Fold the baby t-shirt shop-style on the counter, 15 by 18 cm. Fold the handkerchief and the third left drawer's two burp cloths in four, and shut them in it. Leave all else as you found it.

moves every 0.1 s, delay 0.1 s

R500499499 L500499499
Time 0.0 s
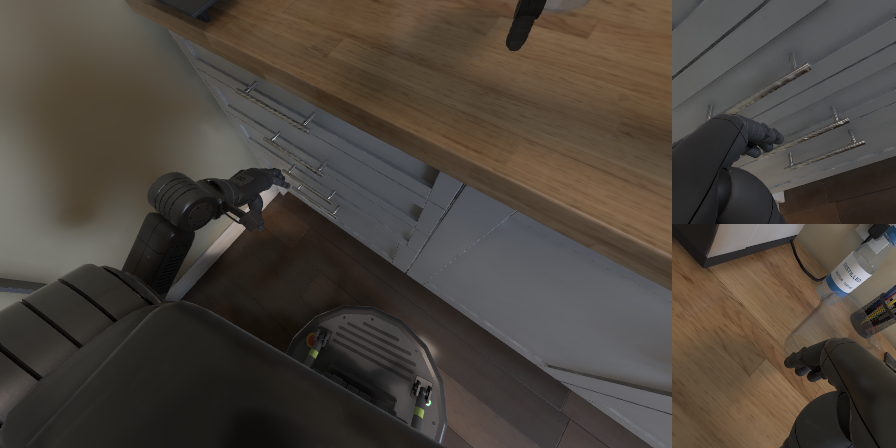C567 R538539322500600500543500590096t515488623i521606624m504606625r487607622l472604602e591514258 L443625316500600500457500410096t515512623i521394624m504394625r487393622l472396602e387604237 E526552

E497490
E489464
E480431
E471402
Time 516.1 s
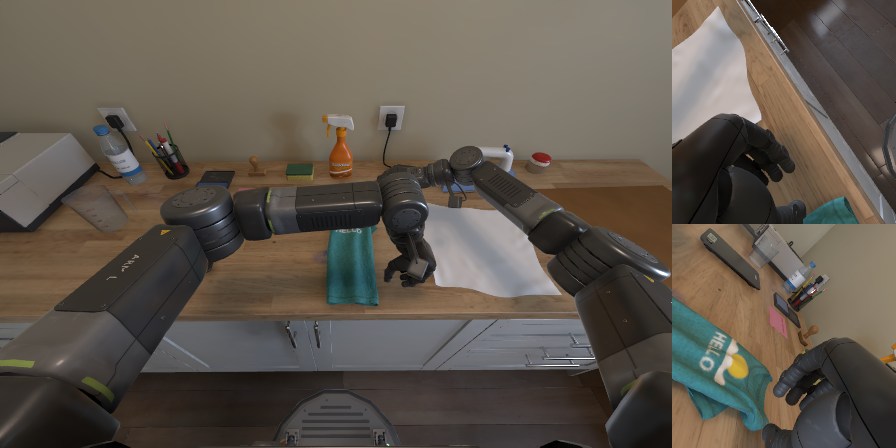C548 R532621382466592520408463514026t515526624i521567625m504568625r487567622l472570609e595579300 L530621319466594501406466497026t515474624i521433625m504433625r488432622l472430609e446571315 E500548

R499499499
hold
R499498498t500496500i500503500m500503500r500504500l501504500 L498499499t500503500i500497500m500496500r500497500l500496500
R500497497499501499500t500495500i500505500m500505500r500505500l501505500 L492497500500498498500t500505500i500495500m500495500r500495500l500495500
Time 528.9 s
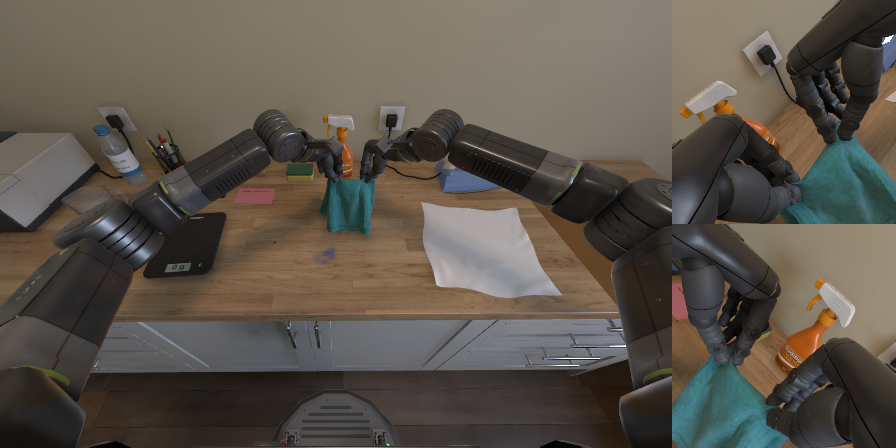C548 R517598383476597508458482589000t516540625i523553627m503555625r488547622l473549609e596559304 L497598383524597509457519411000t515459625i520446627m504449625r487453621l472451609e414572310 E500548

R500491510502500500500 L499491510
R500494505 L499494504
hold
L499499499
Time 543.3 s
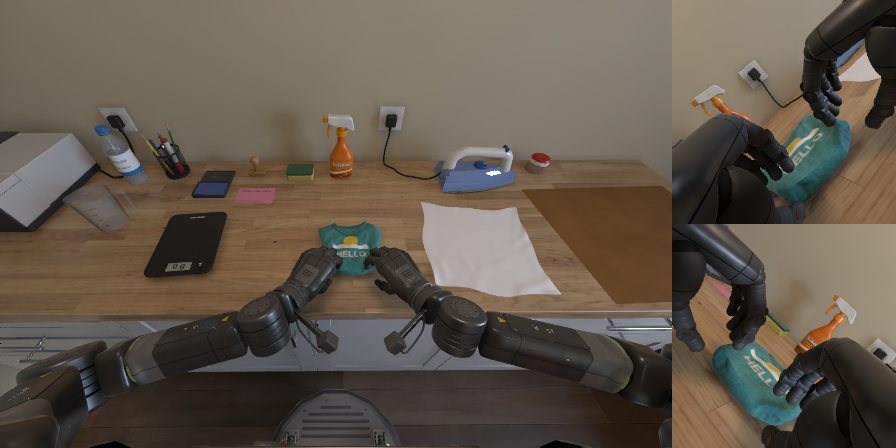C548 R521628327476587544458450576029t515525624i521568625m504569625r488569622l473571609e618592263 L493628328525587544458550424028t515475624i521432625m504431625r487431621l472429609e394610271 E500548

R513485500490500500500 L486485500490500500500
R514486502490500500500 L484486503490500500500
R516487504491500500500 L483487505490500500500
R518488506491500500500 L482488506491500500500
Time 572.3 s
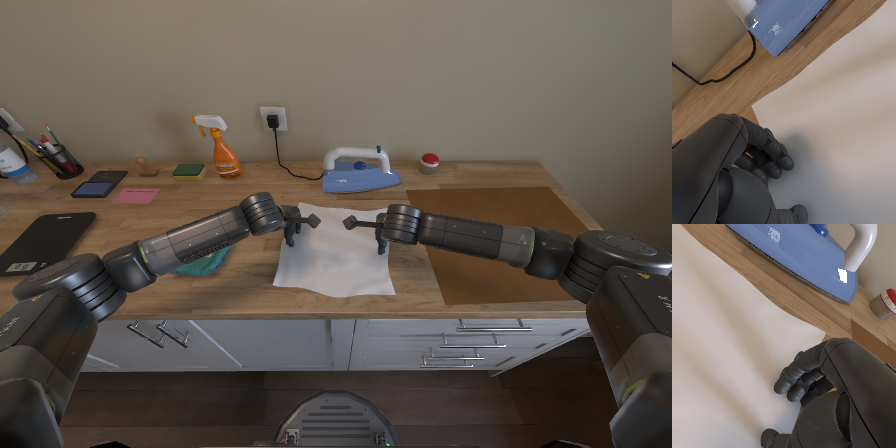C548 R528639358500600500511500599034t515522624i521571625m504572625r488572621l472574609e597579299 L467639365500600500486500401034t515478625i521429626m504429626r488428622l473426609e398588296 E500548

Rt501505500i500496500m500496500r500495500l500495500 L499503499t500493500i500506500m500505500r500505500l500505500
hold
Rt500505500i500495500m500496500r500495500l500495500 Li500507500m500506500r500505500l500505500
Rt500504500i500495500m500496500r500495500l500495500 Lt500493500i500507500m500506500r500505500l500505500
Rt500504500i500495500m500496500r500495500l500495500 L499502499i500507500m500506500r500505500l500505500
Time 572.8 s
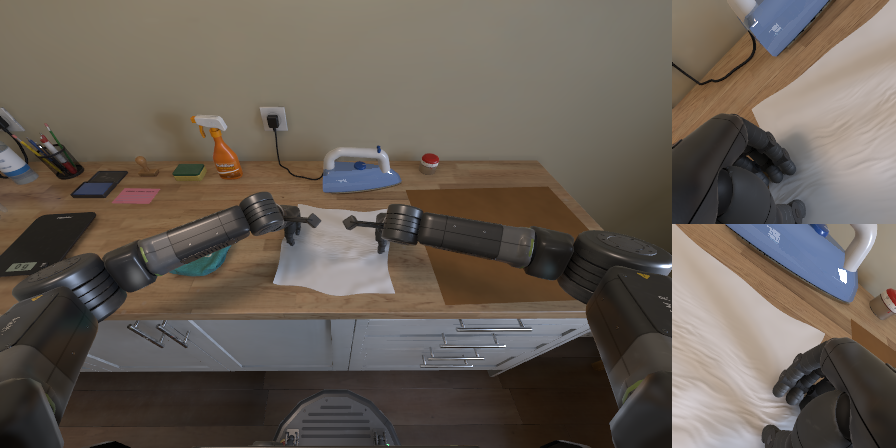C548 R528639358500600500511500599025t515526624i521566625m504567625r488566621l472568609e597579299 L467638365500600500486500401021t515472625i521436626m504436626r488434622l472432609e398588296 E500548

Rt500505500i500495500m500496500r500495500l500494500 Lt500493499i500508499m500506499r500506500l500505500
Rt500505500i500495500m500496500r500495500l501494500 L499503499t500492499i500508499m500506500r500506500l500505500
R501502499t500505500i500495500m500496500r500495500l501494500 Li500507499m500505500r500506500l500505500
Rt500506500i500494500m500496501r500495500l500494500 Lt500495500i500506500m500505500r500506500l500505500
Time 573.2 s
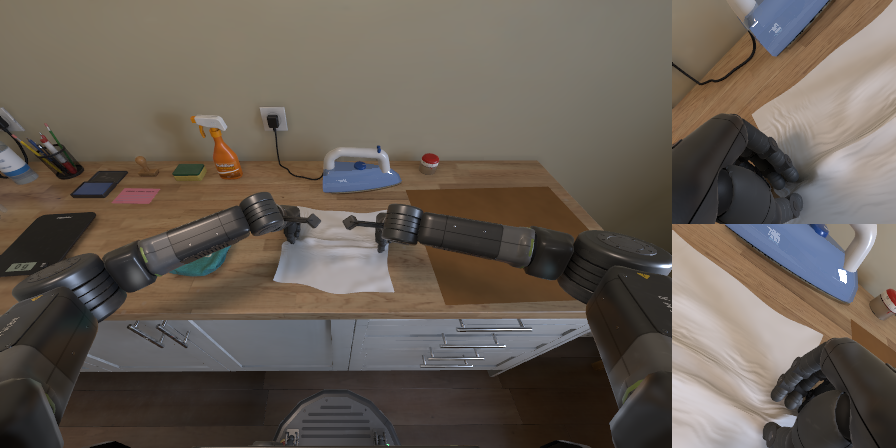C548 R528639358500600500511500599018t515529625i521561626m504562625r488560622l473560609e597579299 L467639364500600500486500401006t514465625i521445626m504444625r488442622l472439609e398588295 E500548

Rt500507499i500493499m500496500r500495500l500495500 Lt501495500i500506500m500505500r500506500l500505500
Rt500507499i499493499m500495500r500495500l500494500 Lt501495500i500506499m500505500r500506500l500505500
R501503498t500507500i499493500m500494500r500495500l500494500 Lt500494500i500506499m500505500r500506500l500505500
Ri500495500r500495500l500494500 Lt500493500m500506500r500506500l500505500
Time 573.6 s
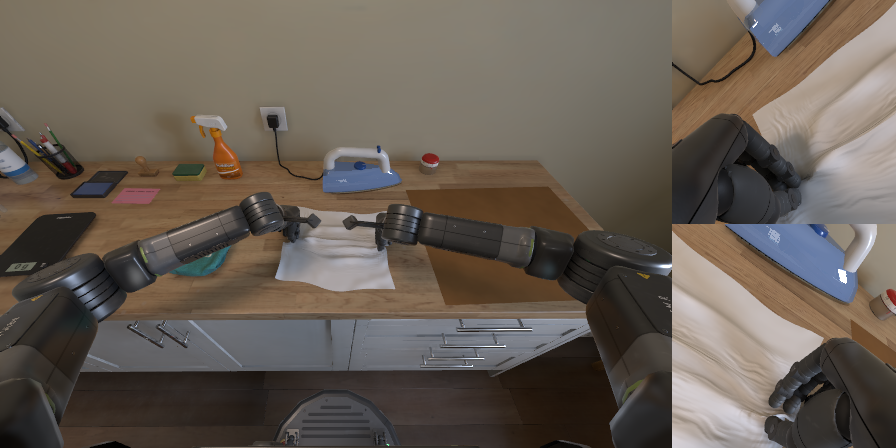C548 R528639358500600500511500599006t516535625i521554626m504557626r488553622l472553610e597579299 L467638364500600500486500401000t515462625i521450626m504449626r488449622l472445609e398588295 E500548

R501503499t499506500i500493499m500494500r500495500 Lt500492499l501506500
Rt499508499i500494498m500494499r500495500 Lm500501499
Rt499506499m500493499 Lt501487495i499507497m500503498
Rt499504499m500495499 Lt502480492i498511495m501505497
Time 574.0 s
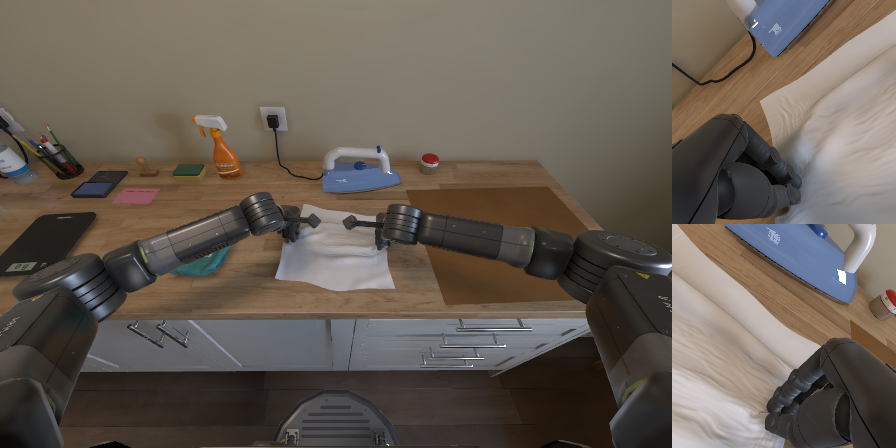C548 R528638358500600500511500599000t516537626i521549625m504553626r488547622l472549610e597579299 L467638364500600500486500401000t514459626i522451625m504452625r488453622l473451609e398588296 E500548

Rt500513496i499496499m501496498 L499502500t503475489i498514494m501506497
R501503498t501522492i499492497m501495497
Rt502528489i499489495m501493496 L498502499
Ri499488495 L498502499
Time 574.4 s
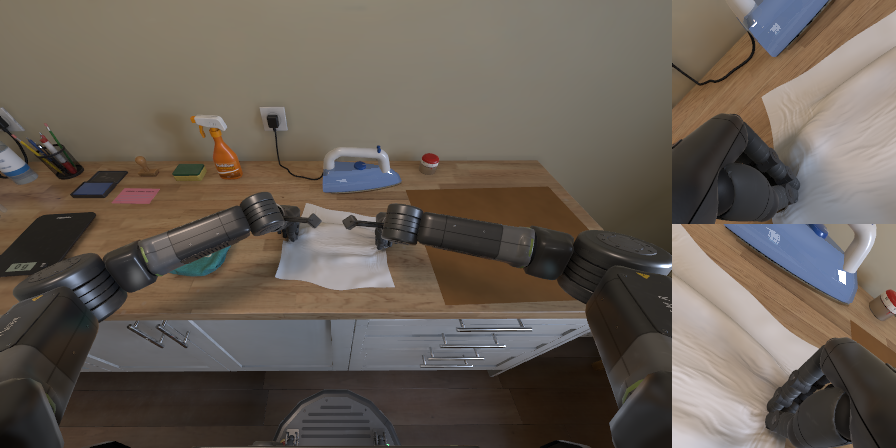C548 R528638358500600500511500599000t516540625i521549625m504552626r488547622l472549610e597579299 L467639364500600500486500401000t513458625i519452625m504453625r488453622l473451609e398588295 E500548

hold
L498503499
hold
R501503499i497488495
hold
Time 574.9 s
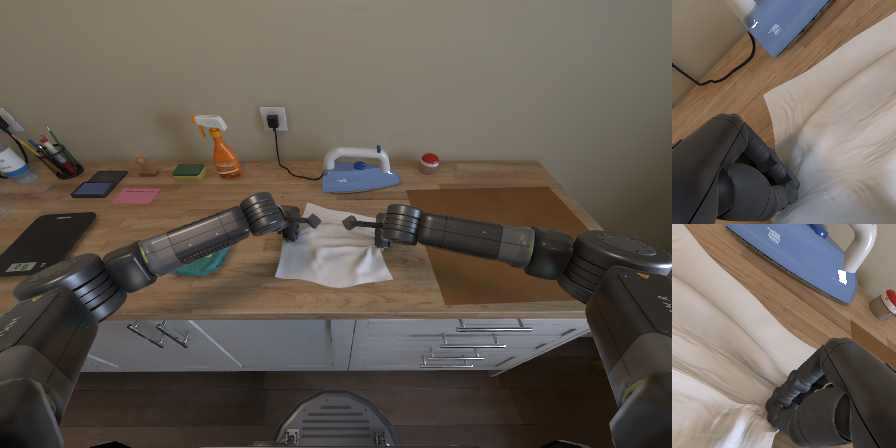C548 R528639358500600500511500599000t516542625i522549625m504552626r488547622l472549610e597579299 L467639364500600500486500401000t513458625i519452625m504453625r488453622l473451609e398588295 E500548

hold
hold
L498502499
hold
hold
R503504498 L498503499
R503503498
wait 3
R502499499 L498498499
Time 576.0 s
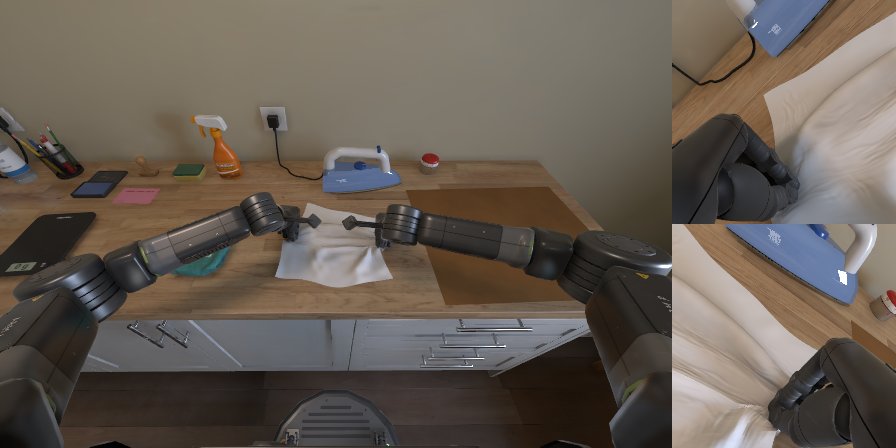C548 R528639358499600500511500599000t514542625i519549625m504552626r488547622l472549610e597579299 L467639364500600500486500401000t513458625i519452625m504453625r488453622l473451609e398588295 E500548

R502494499 L498493500500499500500
R502487500 L499486500500499500500
R501481501 L500481500500499500500
R500479501 L500479499500499500500
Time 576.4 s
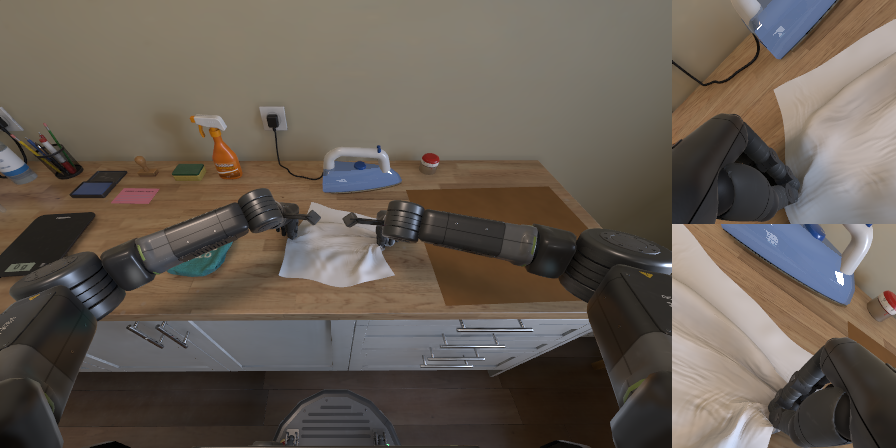C548 R528635358500600500511500599000t514542624i519549625m504552626r488547622l472549610e597577299 L467634364500600500488500401000t513458625i519452625m504453625r488453622l473451609e397587295 E500548

R500480500500499499500 L500480499500499500500
R500483500 L500482500500499500500
R500486501 L500486500t502498500i502498501m500497500r500496500l500497500
R500492500 Ll500496500
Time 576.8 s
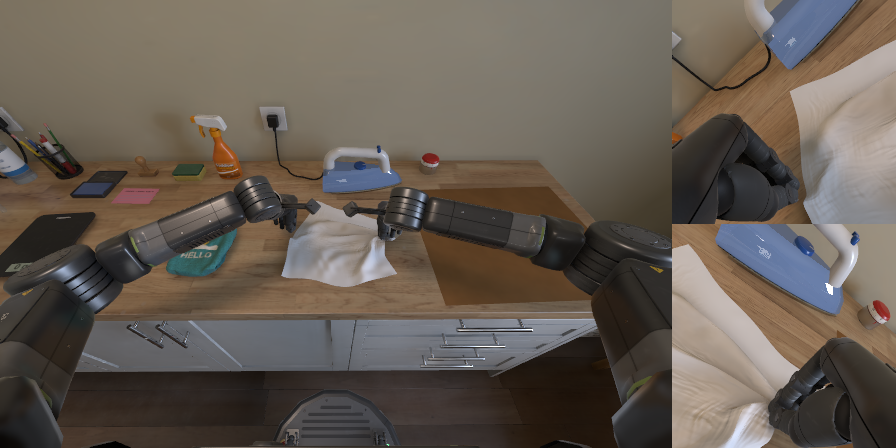C548 R528628358501600500510500599000t514542624i519550625m504552626r488547622l472549610e598575300 L467628364500600500489500401000t513459625i519451625m504452625r488453622l473451609e397584297 E500548

L500496499
Lt501496498i500502499
Lt501497499i500502499
Lt501497499
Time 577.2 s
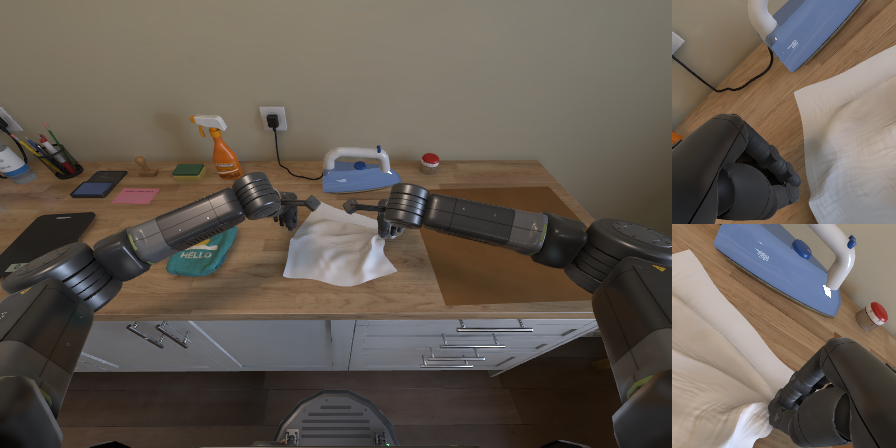C548 R528627358501600500510500599000t514542624i519550625m504552626r488547622l472549610e598574300 L467627364500600500489500401000t514458625i521449626m504450625r488449622l473447609e397584297 E500548

R500499499 Lt501495499i500503499m500501500
hold
Li500503499
Lt501497499i500502499
Lm500500499
hold
Lt501496498i499503499m500501499
Lt501495498
Li499504499
hold
L501499499t501497499i500502499m500499500r500497500l499498500
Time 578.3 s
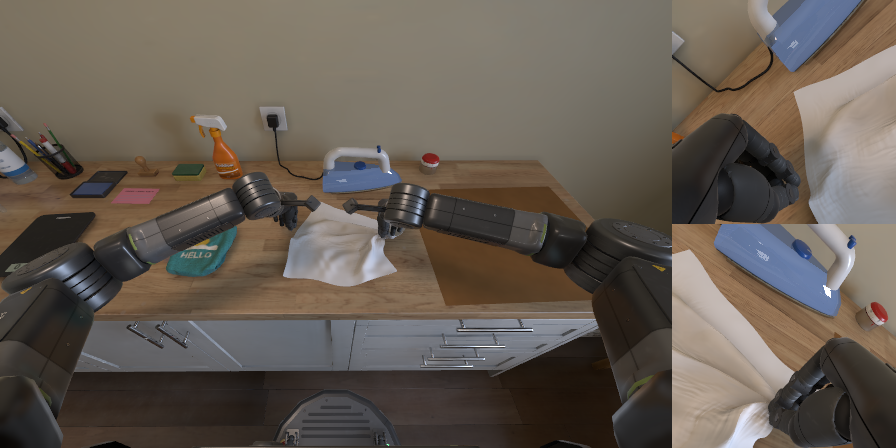C548 R528627358501600500510500599000t514542624i519550625m504552626r488547622l472549610e598574300 L467627364500600500489500401000t514457624i521448626m504450625r488449622l473447609e397584297 E500548

L502499500t501511501i501489502m500487502r499487501l497487502
L503499500500501500500t501526501i501476501m500473502r499475501l498475501
L505499501t501531500i501473500m500471500r500474500l501473500
L506499501500502500500i499479498m500481499r501483499l502481498
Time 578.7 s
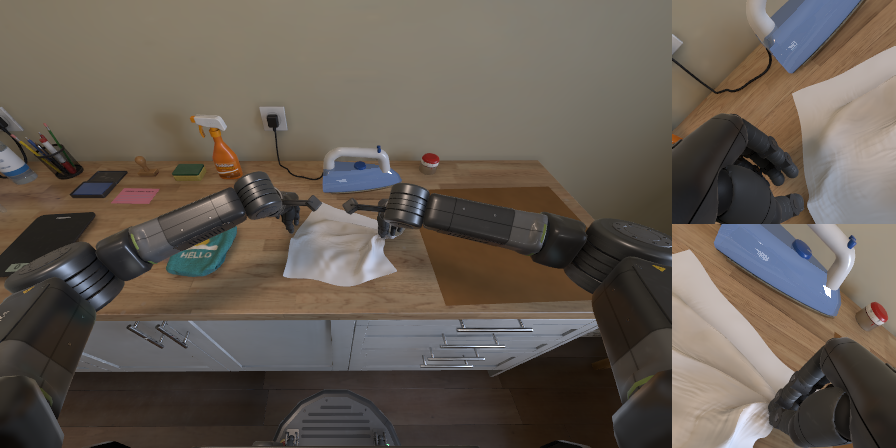C548 R528627358501600500510500599000t514542624i519550625m504552626r488547622l472549610e598574300 L468627365500600500488500401037t515479626i522428627m504426627r487427623l471424611e398584297 E500548

L507499501500503500500m500491499r501489499l502490498
L508499501500503500500
L508500501500503500500
L507500501500503500500
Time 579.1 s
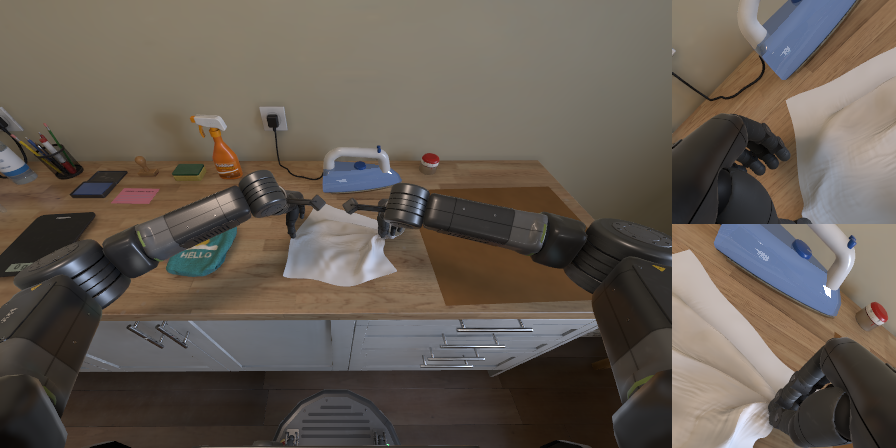C548 R528627358501600500510500599000t514542624i519550625m504552626r488547622l472549610e598574300 L471627366500600500484500401058t515490624i521417625m504417626r488416622l472414609e400584299 E500548

L507501501
L507502500500502500500
L506504500
L505505500500502500500
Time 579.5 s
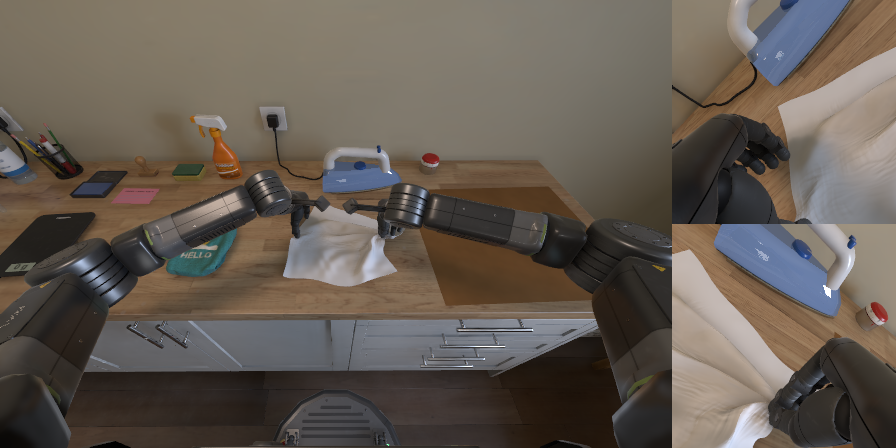C548 R528627358501600500510500599000t514542624i519550625m504552626r488547622l472549610e598574300 L474628366500600499481499402058t515490624i521417625m504417626r488416622l472414609e402585300 E500548

L505506501
L504506500501501500500
L503507500501501500500
L502507499
